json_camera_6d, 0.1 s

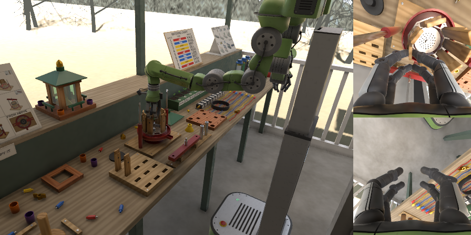R 742 -201 1797, -5 90 44, -98 4 -18, 35, tips 18 -26 147, 18 26 147, -18 26 147, -18 -26 147. L -123 -9 1338, -4 90 42, 26 -40 88, 2, tips 18 5 147, 18 -13 147, -18 -5 146, -18 7 146. Base. Camera 785, 5 -90 -44
{"right": {"position": [0.742, -0.201, 1.797], "rotation": [0.184, 0.444, -0.877, -0.982, 0.042, -0.184], "gripper": 0.035, "thumb": [0.018, -0.026, 0.147], "index": [0.018, 0.026, 0.147], "middle": [-0.018, 0.026, 0.147], "ring": [-0.018, -0.026, 0.147]}, "left": {"position": [-0.123, -0.009, 1.338], "rotation": [-0.964, -0.148, 0.220, 0.261, -0.401, 0.878], "gripper": 0.002, "thumb": [0.018, 0.005, 0.147], "index": [0.018, -0.013, 0.147], "middle": [-0.018, -0.005, 0.146], "ring": [-0.018, 0.007, 0.146]}, "base": [0.000, 0.000, 0.000]}

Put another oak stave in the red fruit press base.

{"right": {"position": [0.742, -0.201, 1.797], "rotation": [0.183, 0.445, -0.877, -0.982, 0.042, -0.184], "gripper": 0.036, "thumb": [0.018, -0.026, 0.147], "index": [0.018, 0.026, 0.147], "middle": [-0.018, 0.026, 0.147], "ring": [-0.018, -0.026, 0.147]}, "left": {"position": [-0.122, -0.008, 1.338], "rotation": [-0.964, -0.149, 0.219, 0.262, -0.400, 0.878], "gripper": 0.003, "thumb": [0.018, 0.006, 0.147], "index": [0.018, -0.014, 0.147], "middle": [-0.018, -0.006, 0.146], "ring": [-0.018, 0.008, 0.146]}, "base": [0.000, 0.000, 0.000]}
